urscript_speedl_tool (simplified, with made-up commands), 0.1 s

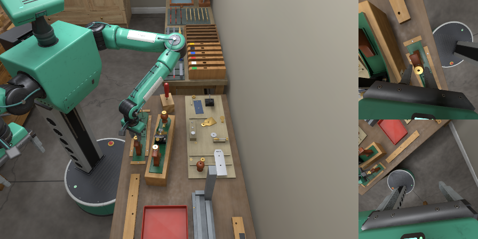R -447 593 348, 0 100 0, -44 0 -90, 110. L -229 977 729, 0 100 0, -86 0 51, 32. Base. Camera 1116, -1 76 65, 100 1 0

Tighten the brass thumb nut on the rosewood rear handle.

right: speedl(in_tool([0.000, 0.000, 0.000, 0.00, 0.00, 0.00]), a=5)
right: rq_move(0)
left: speedl(in_tool([0.004, 0.000, 0.001, 0.02, 0.00, -2.11]), a=5)
left: rq_move(182)
set_base([0.000, 0.000, 0.00])
